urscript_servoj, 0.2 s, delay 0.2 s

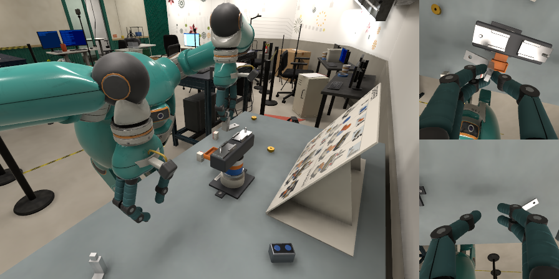R joints 96 106 -57 112 -71 95 -47, 422 -397 130, 0 0 -100, -17 -99 0, 26, tips 0 -22 145, 12 22 147, -12 21 147. L joints 134 28 -69 78 -73 102 -5, 450 -89 197, 1 0 -100, 4 -100 0, 1, tips 0 10 144, 12 -11 146, -12 -5 145. Torso joints 391. Base. Camera 652 -602 433, -38 78 -50, 90 43 -2
servoj([1.6701, 1.8499, -0.9867, 1.9615, -1.2463, 1.6582, -0.8132]) # right
rq_move(202) # right
set_thumb([0.000, -0.022, 0.145]) # right
set_index([0.012, 0.022, 0.147]) # right
set_middle([-0.012, 0.021, 0.147]) # right
servoj([2.3374, 0.4827, -1.1984, 1.3649, -1.2722, 1.7772, -0.0831]) # left
rq_move(252) # left
set_thumb([0.000, 0.010, 0.144]) # left
set_index([0.012, -0.011, 0.146]) # left
set_middle([-0.012, -0.005, 0.145]) # left
set_torso([0.391])
set_base([0.000, 0.000, 0.0000])

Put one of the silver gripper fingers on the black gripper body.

servoj([1.5904, 2.1536, -1.1433, 2.0008, -1.1958, 1.4751, -1.6498]) # right
rq_move(199) # right
set_thumb([0.000, -0.022, 0.146]) # right
set_middle([-0.012, 0.022, 0.147]) # right
servoj([2.4173, 0.4269, -1.2539, 1.1939, -1.2264, 1.7742, -0.3988]) # left
rq_move(255) # left
set_thumb([0.000, 0.000, 0.140]) # left
set_index([0.012, 0.003, 0.141]) # left
set_middle([-0.012, -0.001, 0.143]) # left
set_base([0.000, 0.000, 0.0001])
